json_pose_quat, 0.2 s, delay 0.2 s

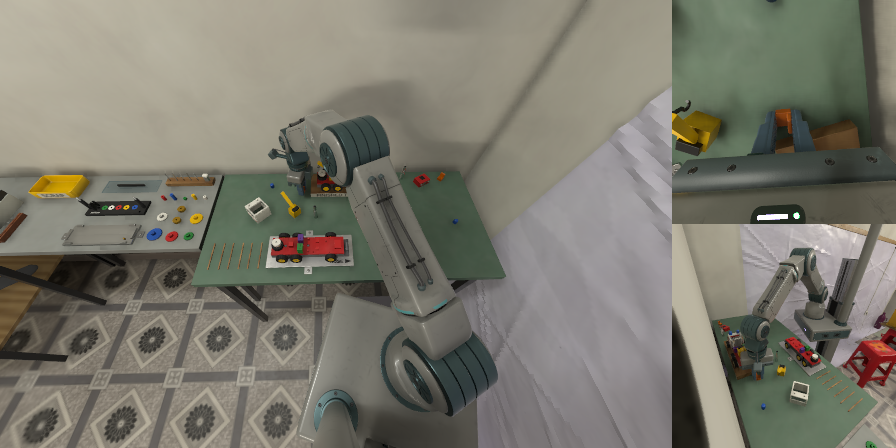R 513 462 16, 0 0 -100, 100 6 0, 17. Base. Camera -9 187 675, 52 14 -84, 28 -96 1
{"arm": {"position": [0.513, 0.462, 0.016], "rotation": [0.001, 0.686, 0.727, 0.001], "gripper": 0.017}, "base": [0.000, 0.000, 0.000]}

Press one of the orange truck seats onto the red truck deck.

{"arm": {"position": [0.507, 0.458, 0.046], "rotation": [0.001, 0.661, 0.751, 0.001], "gripper": 0.000}}
